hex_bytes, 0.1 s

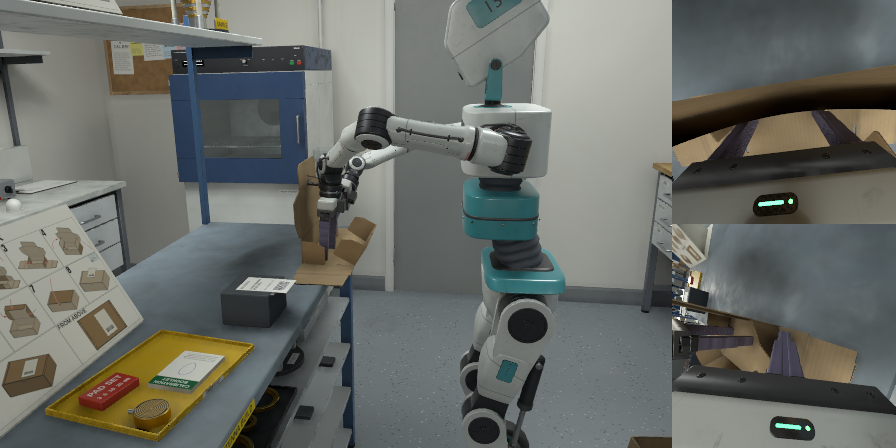R -39 492 1741, -38 69 -61, 4 67 74, 0. L -37 505 1560, -7 100 1, 19 0 98, 100. Base. Camera 1400, -1 26 96, 100 3 0

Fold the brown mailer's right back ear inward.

7A177685578584C7C7FFF80080080080080080037B800800800
